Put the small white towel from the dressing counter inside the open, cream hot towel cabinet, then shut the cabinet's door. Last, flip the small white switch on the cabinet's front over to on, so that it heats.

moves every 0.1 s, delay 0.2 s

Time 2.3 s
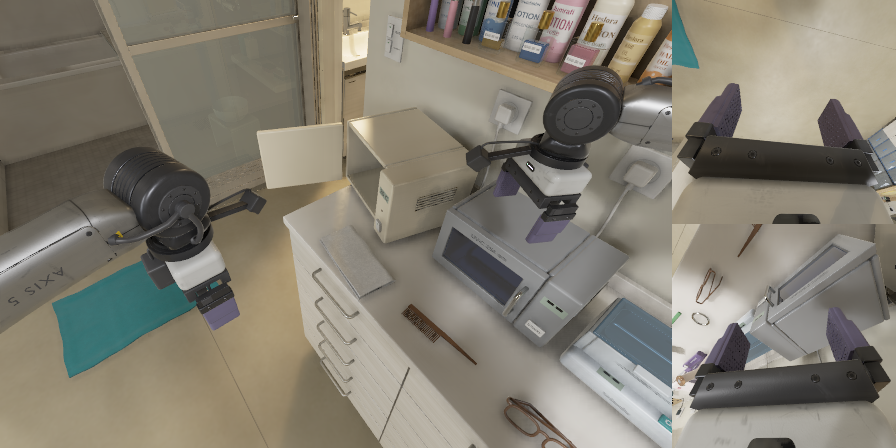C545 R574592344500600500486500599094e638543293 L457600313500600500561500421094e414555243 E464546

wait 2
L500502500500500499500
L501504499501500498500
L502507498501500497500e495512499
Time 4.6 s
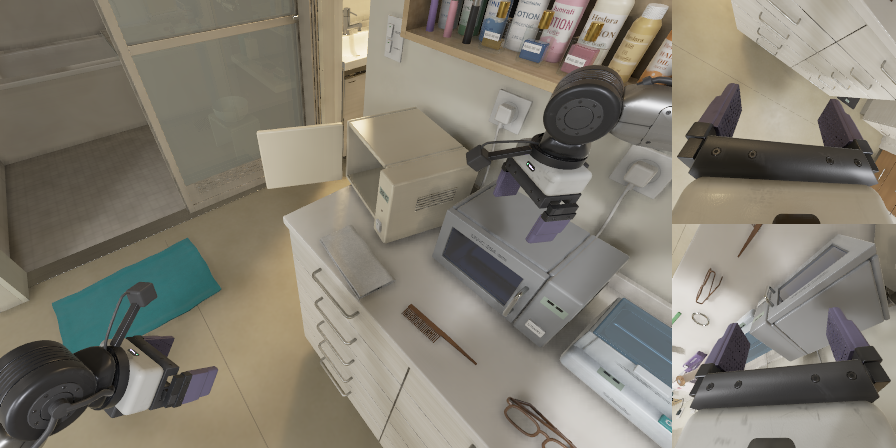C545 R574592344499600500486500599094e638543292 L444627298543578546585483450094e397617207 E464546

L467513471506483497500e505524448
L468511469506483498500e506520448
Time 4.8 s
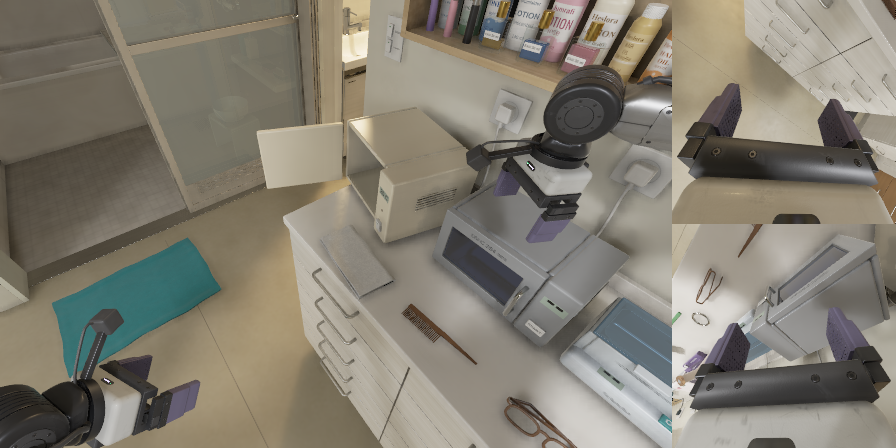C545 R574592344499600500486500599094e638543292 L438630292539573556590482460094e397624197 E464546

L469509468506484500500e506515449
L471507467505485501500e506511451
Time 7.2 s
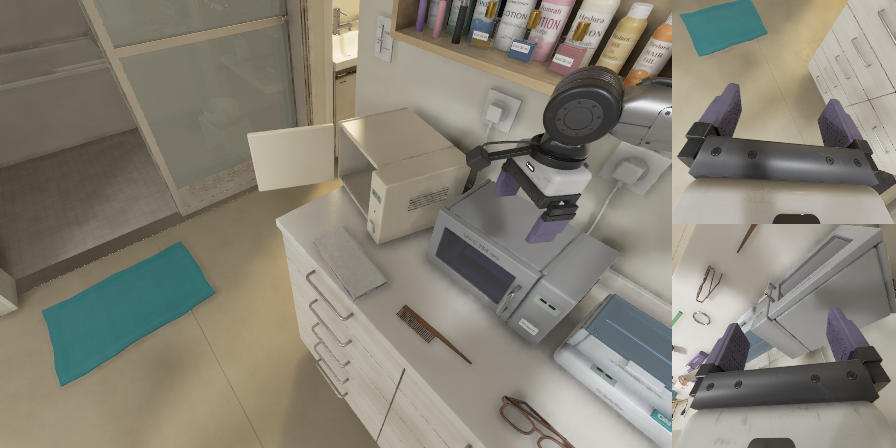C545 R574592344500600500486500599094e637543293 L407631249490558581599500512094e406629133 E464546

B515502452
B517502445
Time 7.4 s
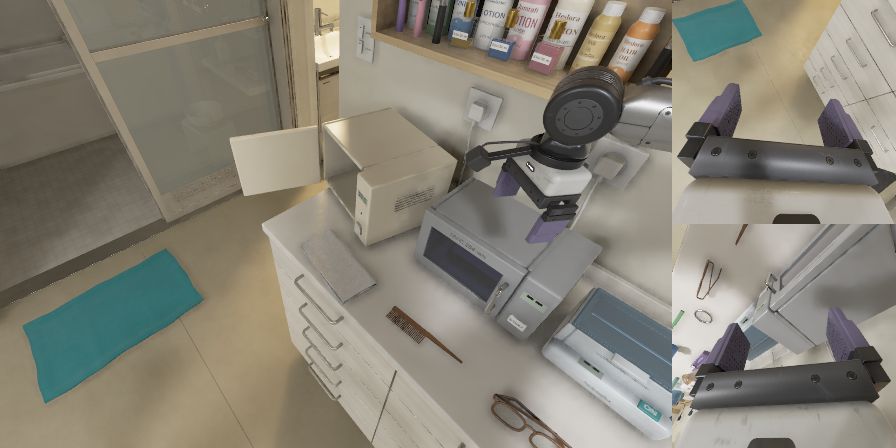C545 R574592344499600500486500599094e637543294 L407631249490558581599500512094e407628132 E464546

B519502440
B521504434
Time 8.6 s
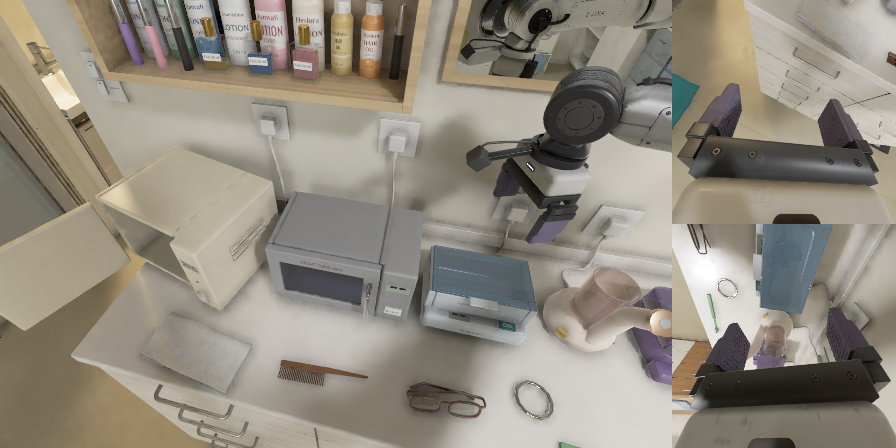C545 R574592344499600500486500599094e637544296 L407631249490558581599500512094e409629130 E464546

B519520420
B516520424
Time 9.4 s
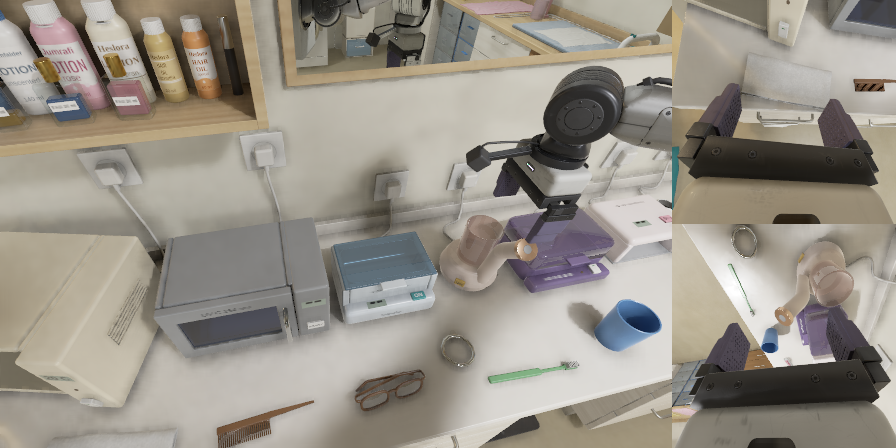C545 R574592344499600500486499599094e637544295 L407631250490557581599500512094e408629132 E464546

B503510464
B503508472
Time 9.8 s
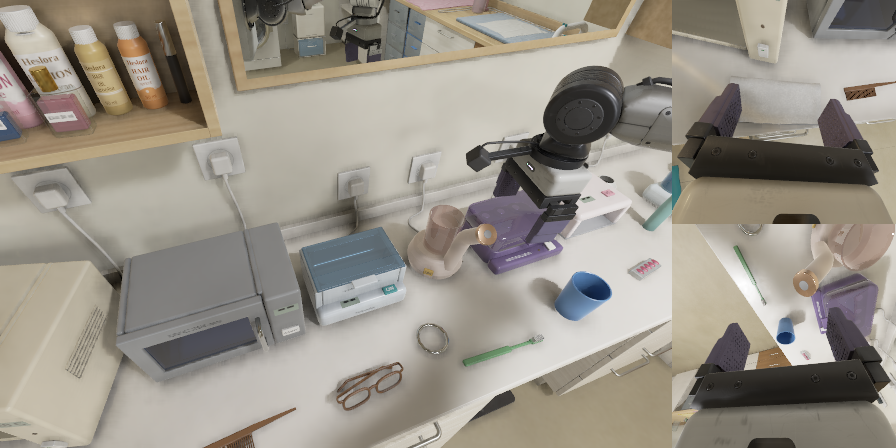C545 R574592344499600500486500599094e638543294 L407631249490558581599500512094e406629133 E464546

hold
hold
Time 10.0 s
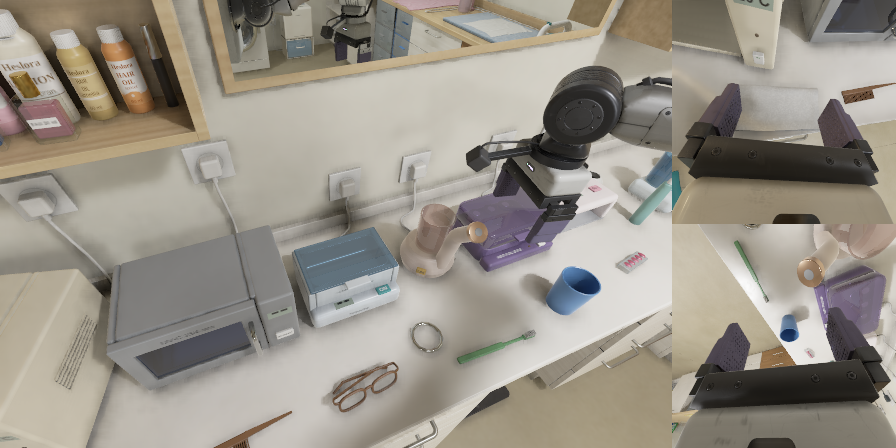C545 R574592344499600500486500599094e638543293 L407631249490558581599500512094e406629134 E464546

hold
hold
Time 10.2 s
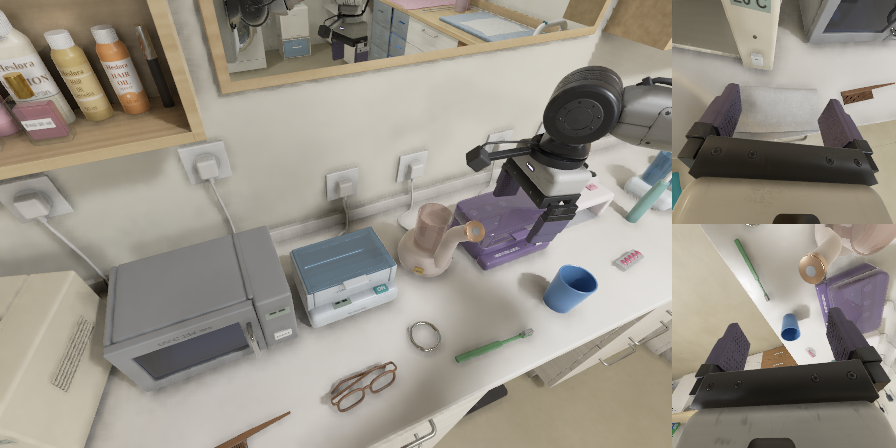C545 R574592344499600500486500599094e638543292 L407631249490558581599500512094e405629134 E464546

L500500500
hold
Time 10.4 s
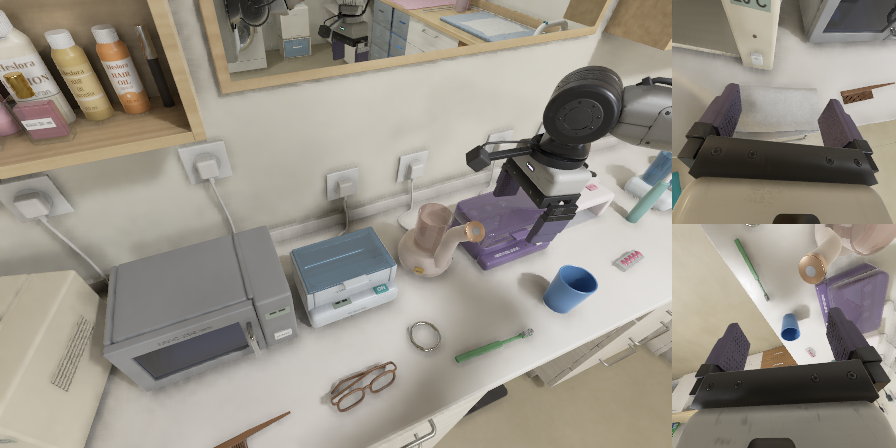C545 R574592344499600500486500599094e638543293 L407631249490558581599500512094e405629134 E464546

hold
E503500
E518501
E544503
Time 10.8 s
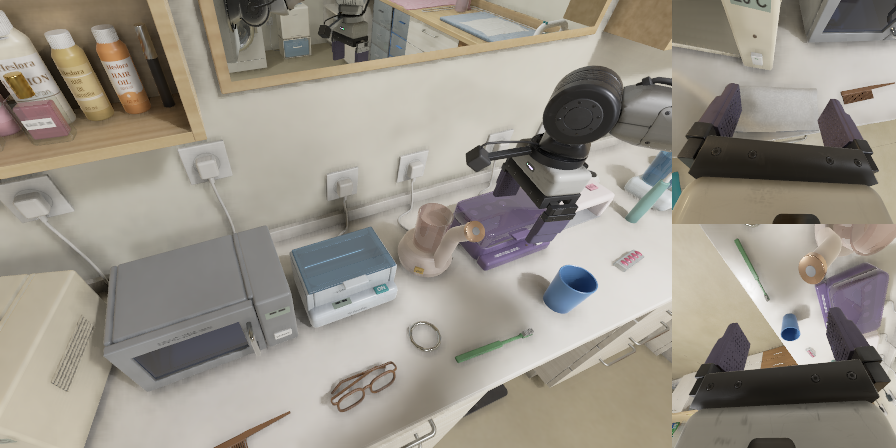C545 R574592344500600500486500599094e638543293 L407631249490558581599500512094e405629134 E464546

E576505
E608508
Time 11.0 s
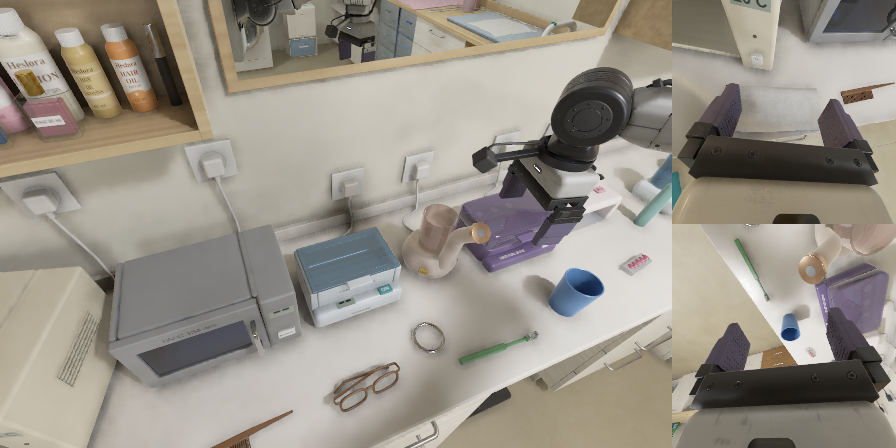C545 R578592341500600500490500599094e640543288 L408631253493558581600500508094e402629137 E466546

E633509
E652511
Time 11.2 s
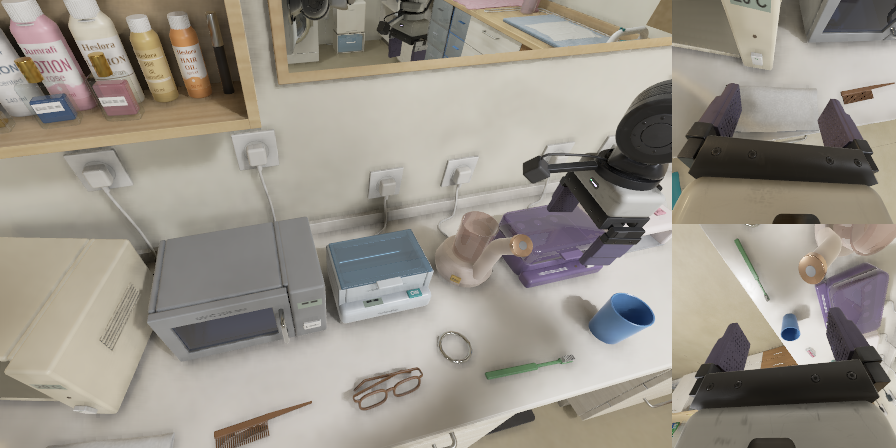C546 R596592327500600500506500600094e648543264 L413631268507558582600500492094e388628155 E476547

E661511
E660511
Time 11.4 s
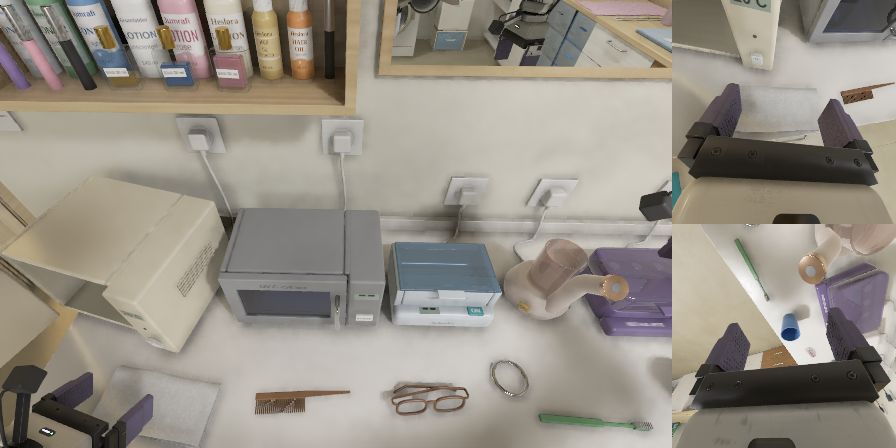C547 R620591297500600500534500594094e652543221 L427630292529558576593500464094e372628191 E492548

E650510
E631509
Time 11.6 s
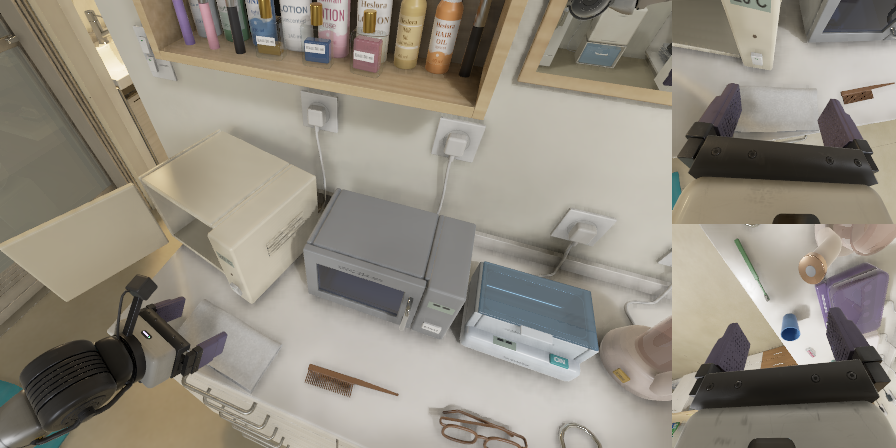C548 R635591253500600501564500577094e640542171 L453630314554558562575500434094e366627237 E512549

E604507
E571505
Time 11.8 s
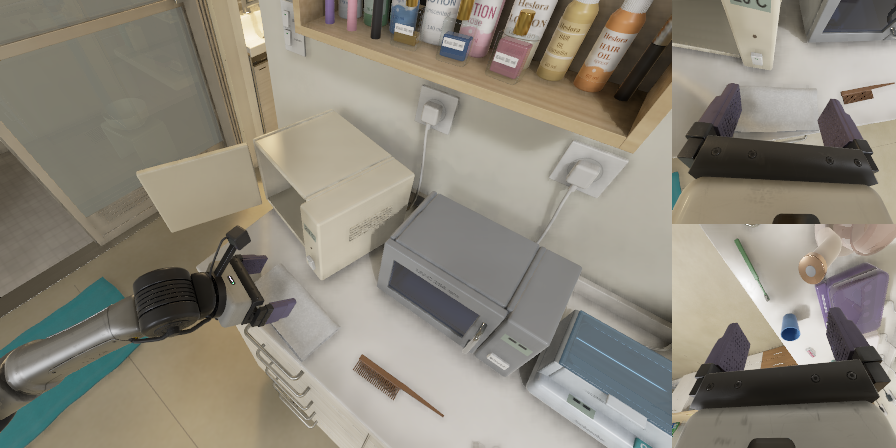C550 R636591209500600501585500552094e614542130 L482629325570558541551500414094e375627280 E531550

hold
hold
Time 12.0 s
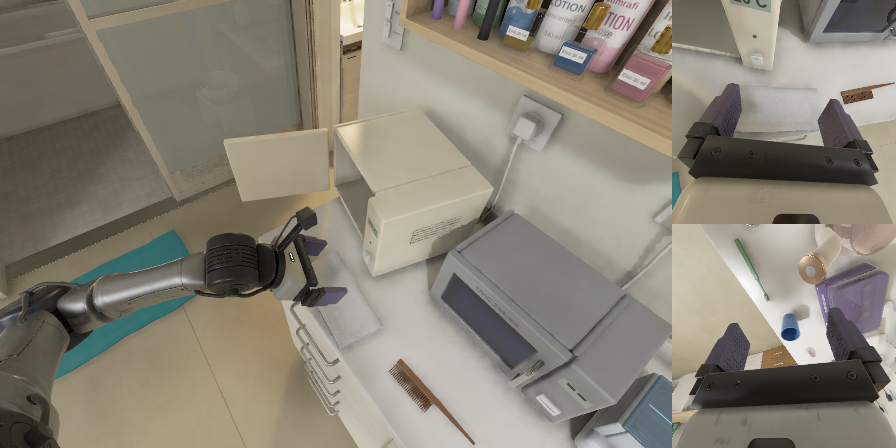C551 R628590180500600501595500532094e589542108 L503629327578558525530500405094e390627307 E543551

hold
hold
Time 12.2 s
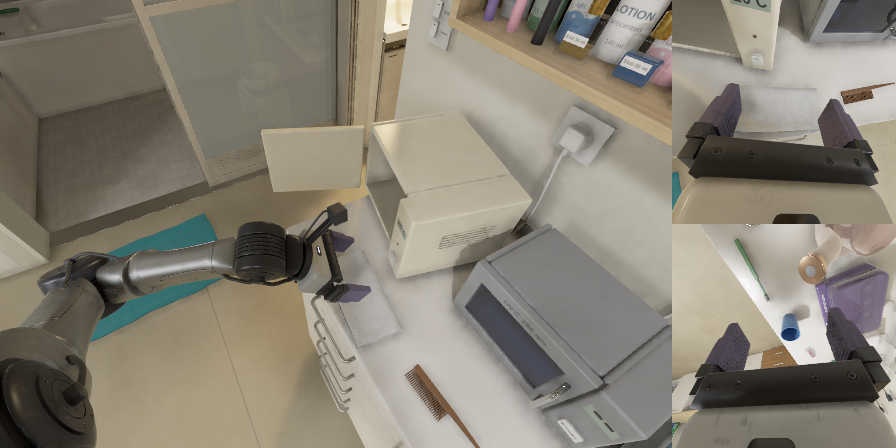C551 R623590170500600501597500524094e579541101 L511629327580558518522500403094e396627316 E548552

hold
hold
hold
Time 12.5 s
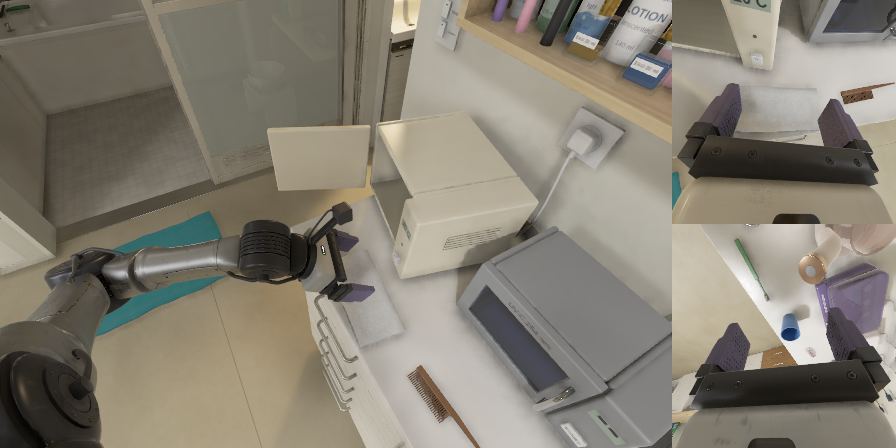C551 R623590169500600501597500523094e577541101 L512629327580558518521500402094e397627317 E549552

L502512501500500501500
L504524502499500503500
L506535502499499505500
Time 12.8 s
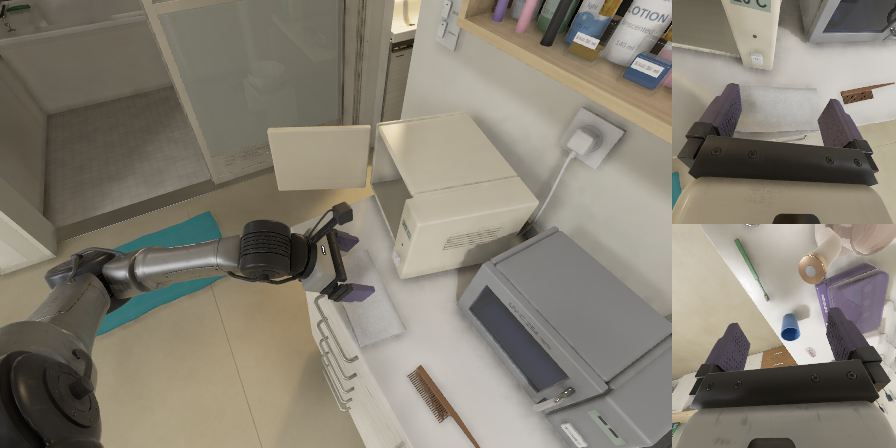C551 R622590169500600501597500523094e577541101 L512629327580558518521500402094e397627317 E549552

L506538503499499505500
L505534502499499504500
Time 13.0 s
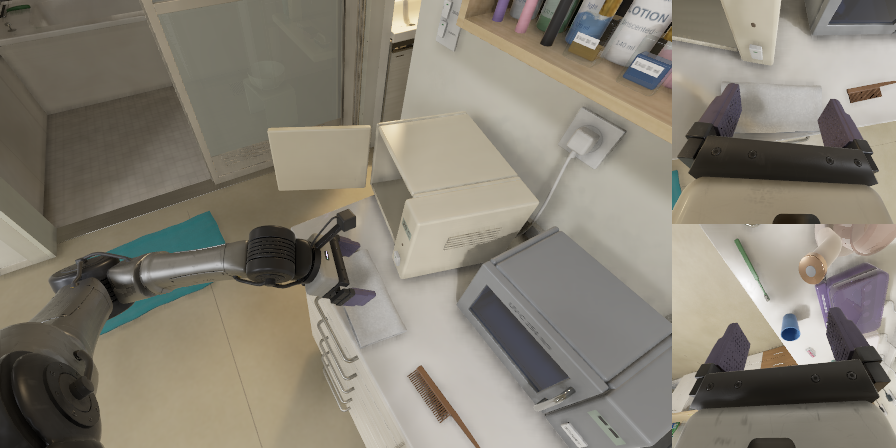C551 R622590169500600500597500523094e577541101 L513636327578560517521500402094e398628316 E549552

L503526502
L501520501
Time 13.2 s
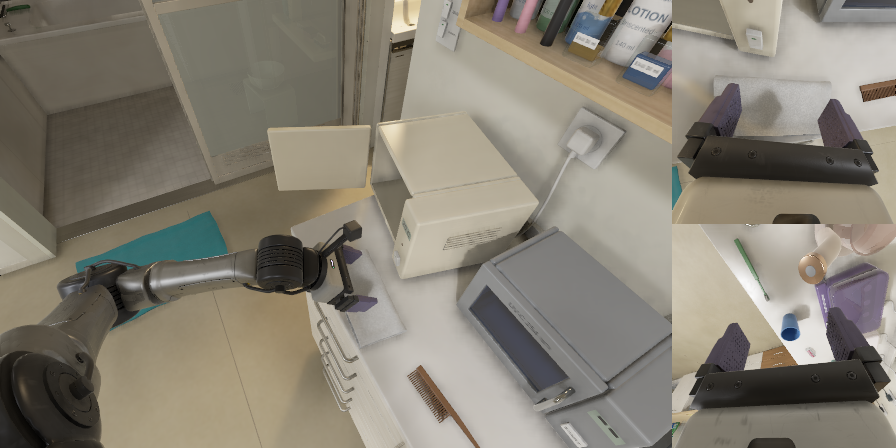C551 R623590169500600500597500523094e577541101 L515644328576563517522500402094e400632314 E549552

L500517500500500501500
L500515500
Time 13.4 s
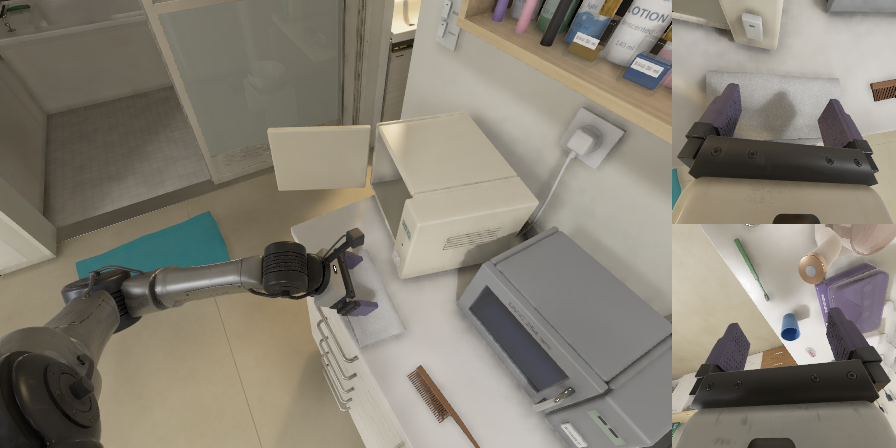C551 R623590169500600500597500523094e577541101 L515649328575564517523500403094e400634312 E549552

L500514501
L500509500
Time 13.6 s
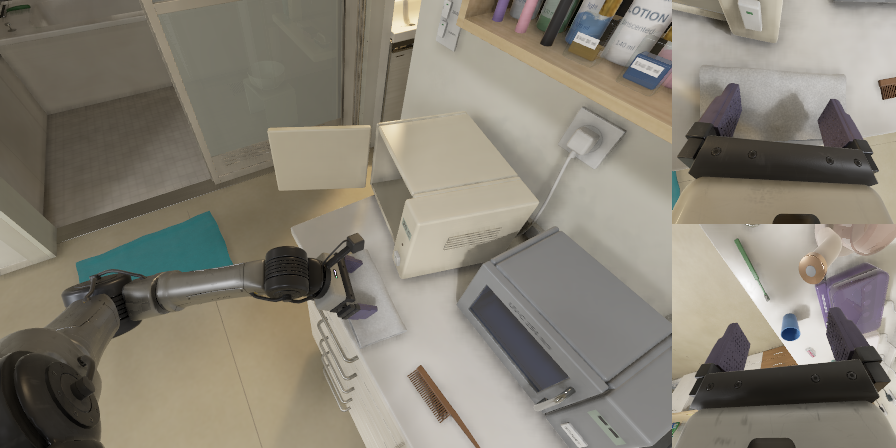C551 R622590169500600500597500523094e577541101 L515652328575564517522500403094e400635311 E549552

hold
hold
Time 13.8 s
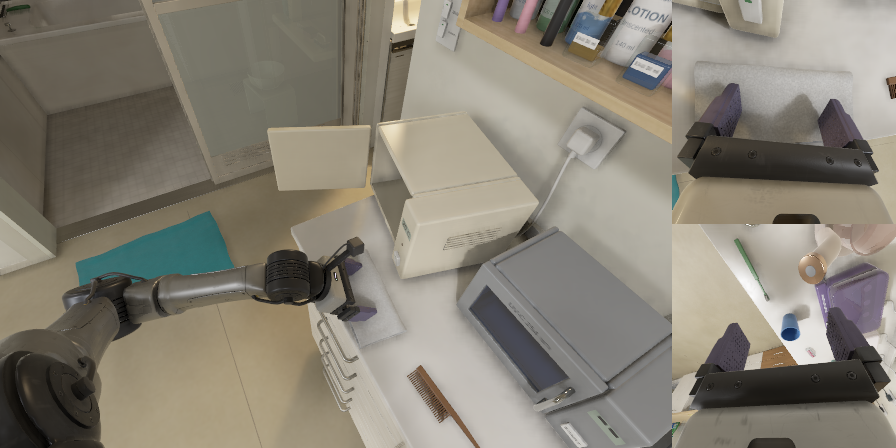C551 R623590169500600500597500523094e577541101 L515655328575564517522500403094e400636310 E549552

hold
L499501500
L500503500
L500503500
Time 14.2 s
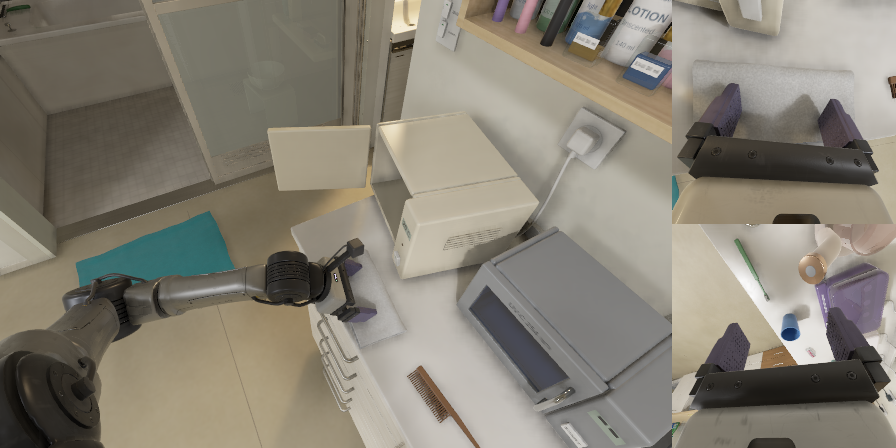C551 R623590169500600501597500523094e577541101 L515655328575564517522500403094e400636309 E549552

hold
L500502500
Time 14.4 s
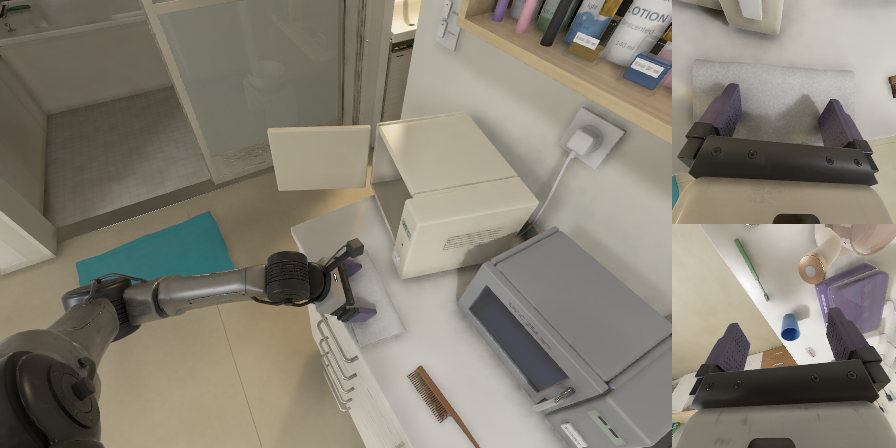C551 R623590169500600501597500523094e577541101 L515656328575564518522500403094e400636309 E549552

L500503500
hold
hold
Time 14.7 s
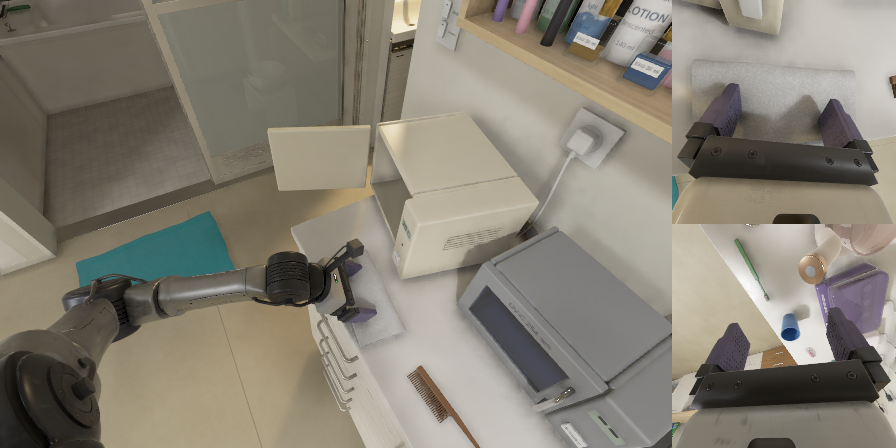C551 R623590169500600501597500523094e577541101 L515656328575564517522500403094e400636309 E549552

L500503499500500501490
L500502500500500501490
L500502500500500500490
hold
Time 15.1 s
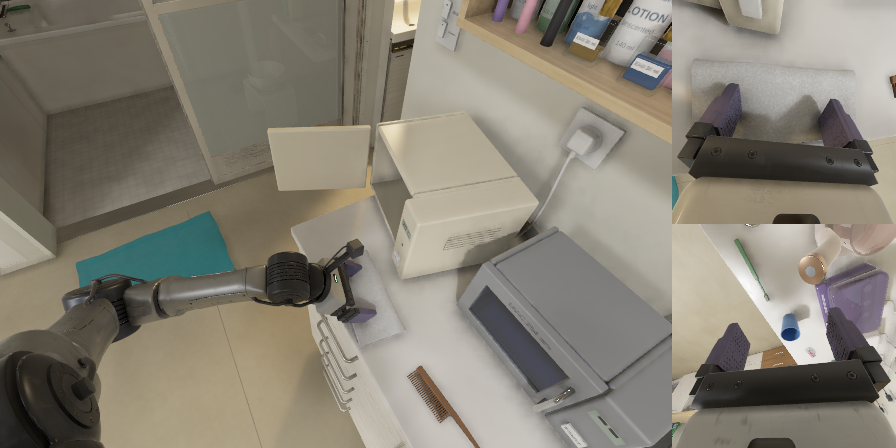C551 R623590169500600501597500523094e577541101 L515656328575564517522500403094e400636309 E549552

hold
L500503500
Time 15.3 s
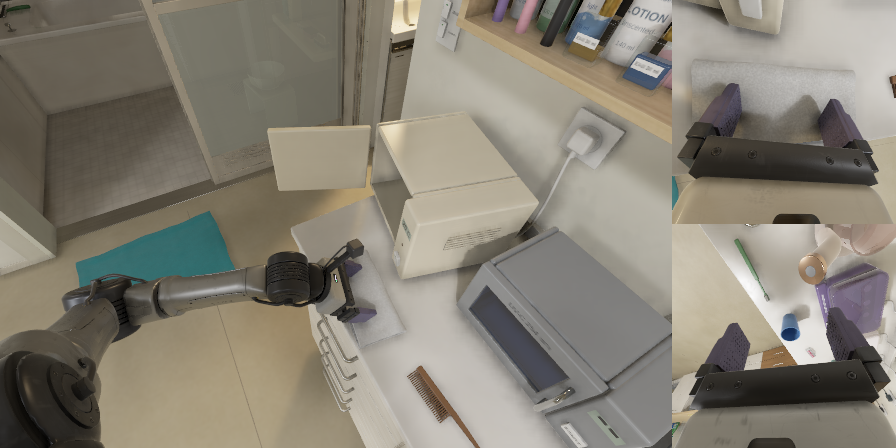C551 R623590169500600501597500523094e577541101 L515656328575564517522500403094e400636309 E549552

L500503499500500501490
L500503499499500501490
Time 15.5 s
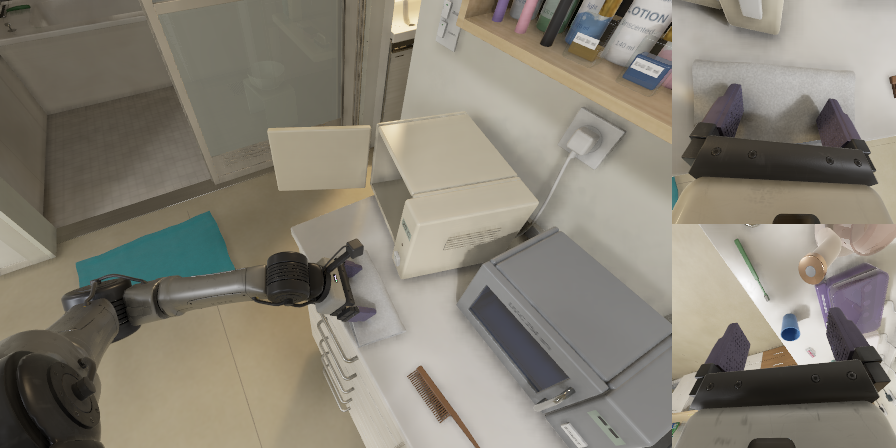C551 R623590169500600501597500523094e577541101 L515656328575564517522500403085e400636309 E549552

L500502499499500500490
L499502500500500500490
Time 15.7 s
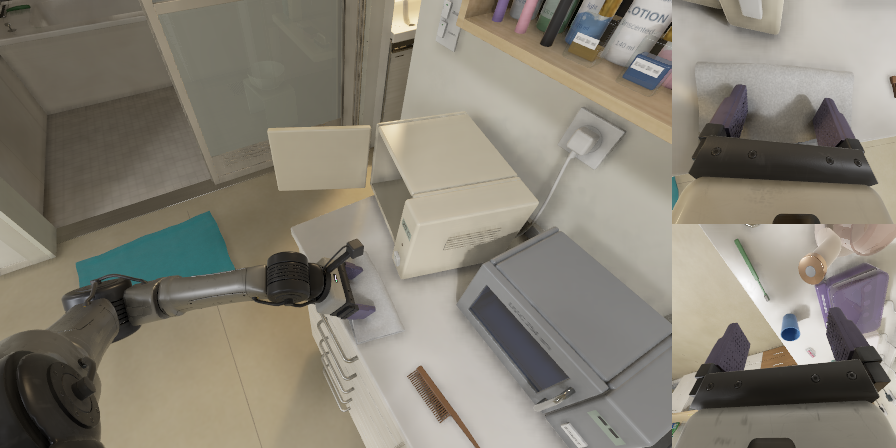C551 R623590169500600501597500523094e577541101 L515656328575564517522500403076e400636309 E549552

L499503500500500501490
L500503499500500501490
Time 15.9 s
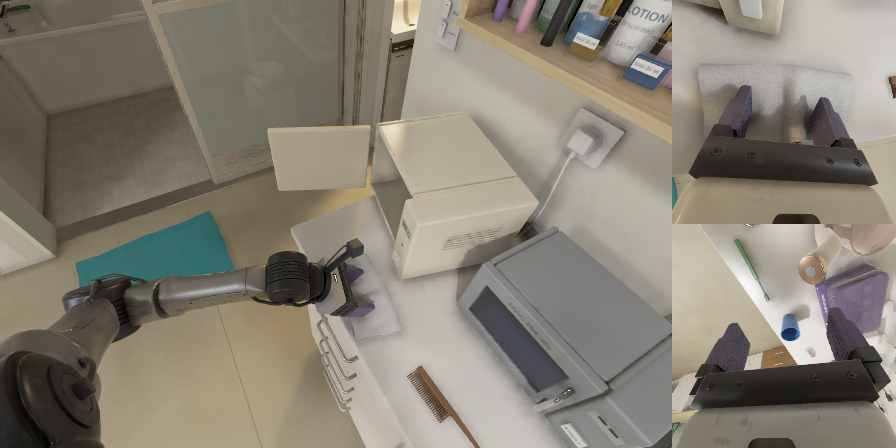C551 R623590169500600501597500523094e577541101 L515656328575564517522500403066e400636309 E549552

L500502499500500500490
L500502499500500500490
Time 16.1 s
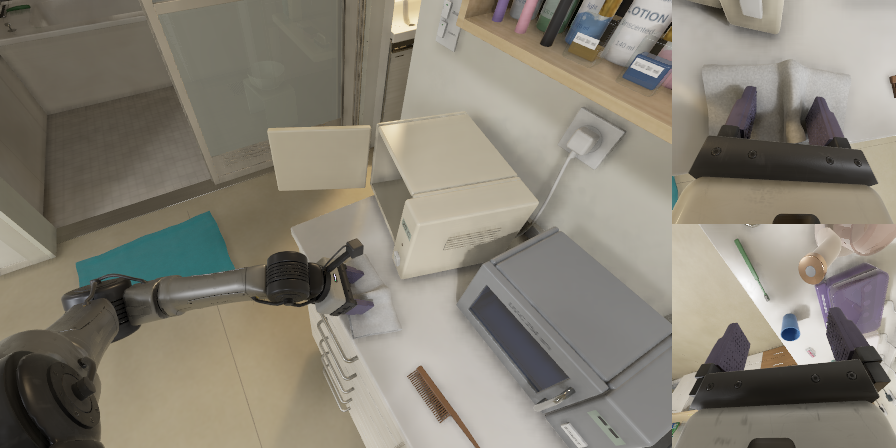C551 R623590169500600501597500523094e577541101 L515656328575564517522500403056e400636309 E549552

L500503500500500501490
L500503500500500501490
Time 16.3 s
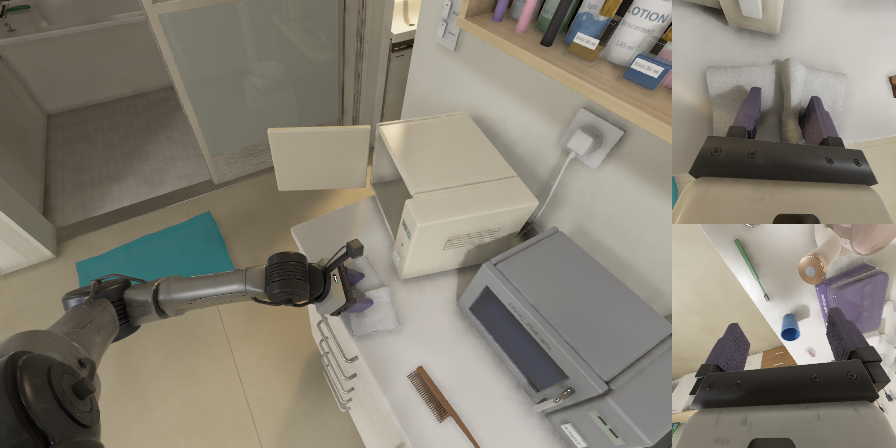C551 R623590169500600501597500523094e577541101 L515656328575564517522500403047e400636309 E549552

L500502499500500500490
L500502499500500500490
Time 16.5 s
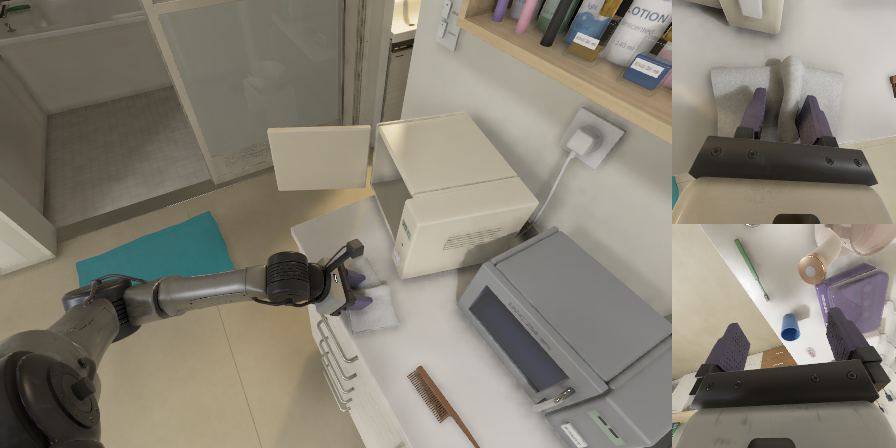C551 R623590169500600501597500523094e577541101 L515656328575564517522500403037e400636309 E549552

L500503500500500500490
L500503500500500501490
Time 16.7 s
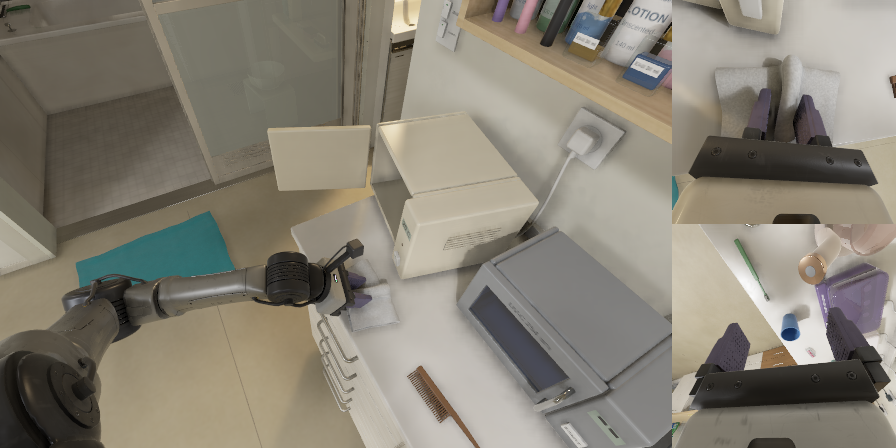C551 R623590169500600501597500523094e577541101 L515656328575564517522500403027e400636309 E549552

L500503500499500501490
L500503499499500500491
